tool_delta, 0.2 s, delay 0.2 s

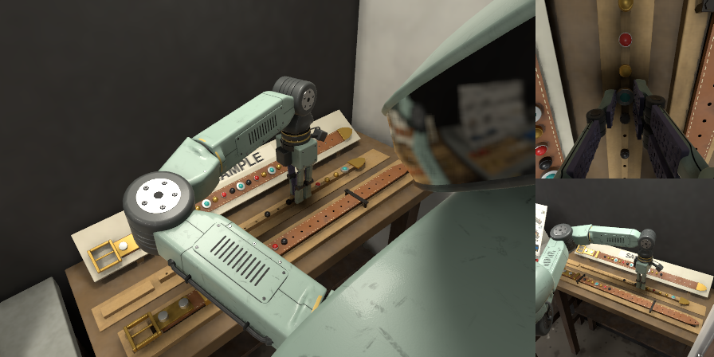R 28 553 675, 0 100 0, 60 0 -80, 20. Base. Camera 576, -5 60 80, 100 8 0

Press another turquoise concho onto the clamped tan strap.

R499501488500500500480 B500500500
